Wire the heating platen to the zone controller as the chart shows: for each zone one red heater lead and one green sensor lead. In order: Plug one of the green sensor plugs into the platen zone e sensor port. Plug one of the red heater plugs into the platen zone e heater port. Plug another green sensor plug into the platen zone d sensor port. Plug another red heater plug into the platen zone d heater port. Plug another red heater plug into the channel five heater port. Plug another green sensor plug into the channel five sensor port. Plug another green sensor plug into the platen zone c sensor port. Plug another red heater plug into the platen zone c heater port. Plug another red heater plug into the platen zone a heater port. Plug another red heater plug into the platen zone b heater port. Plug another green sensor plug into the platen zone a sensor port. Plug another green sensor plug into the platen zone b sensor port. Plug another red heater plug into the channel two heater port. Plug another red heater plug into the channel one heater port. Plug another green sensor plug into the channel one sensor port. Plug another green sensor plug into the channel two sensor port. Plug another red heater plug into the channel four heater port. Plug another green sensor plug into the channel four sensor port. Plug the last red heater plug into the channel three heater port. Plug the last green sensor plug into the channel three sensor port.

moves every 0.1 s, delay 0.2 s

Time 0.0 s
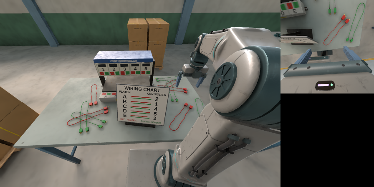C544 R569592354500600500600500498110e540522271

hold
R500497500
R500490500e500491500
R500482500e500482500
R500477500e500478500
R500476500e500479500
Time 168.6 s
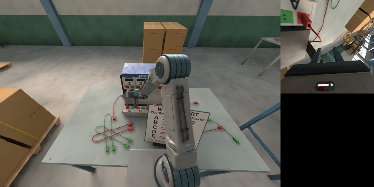C545 R462648389429554545430438465040e526543320

R496496502485527518500
R496496500485526518500
R497497498486526519500
R499497497487527520500
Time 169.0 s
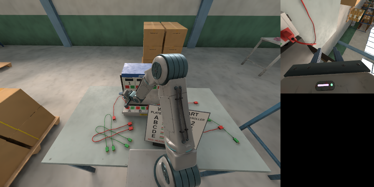C544 R460646390437548561445417509040e522542318

R500498496488527520500
R501500494489527520500
R502501492490528521500
R504502489490528521500
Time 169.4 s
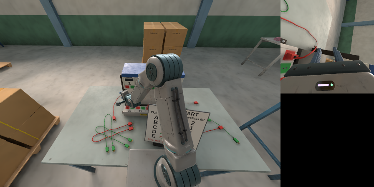C544 R459645389450544575483410541040e516541316

R506502487491528520500
R509502486493529519500
R510503484494530519500
R510504483495530519500
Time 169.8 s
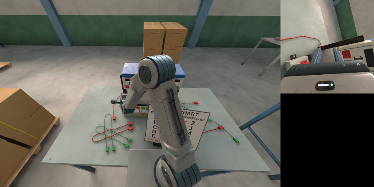C544 R461646384471542586530419550040e510542313

R511504481497530519500e486506500
R511505479498531519500e486507501
R512506477498532518500e485507501
R511508474498532517500
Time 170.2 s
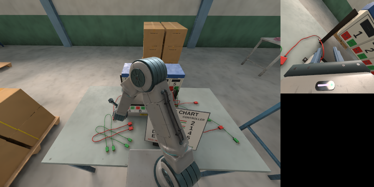C544 R466647376499543590571437531040e504544312

R511510472499532517500
R511513471500532516500
R511515471501532515500
R510517470501533515500
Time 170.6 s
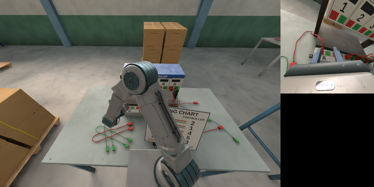C544 R471651364529548583591459491040e497548313

R509520470502533514500
R509522470503533513500
R508524471504534512500
R507526472504534511500
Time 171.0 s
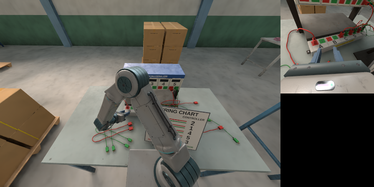C544 R475660349557556560579482441040e490554316

R505526474504531509500
R504523477503527507500
R503518482503522506500
R502514487502516504500
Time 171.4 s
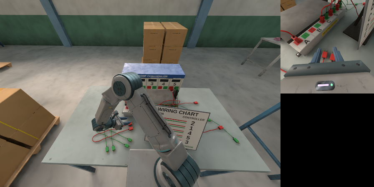C545 R477670339570561536549495413040e486562320

R501509492501510502500
hold
hold
hold
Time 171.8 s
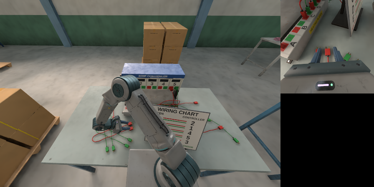C545 R478675334574564523530500405040e485565322

R500500500
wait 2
R502504501500500500496
R504510501
R506515502
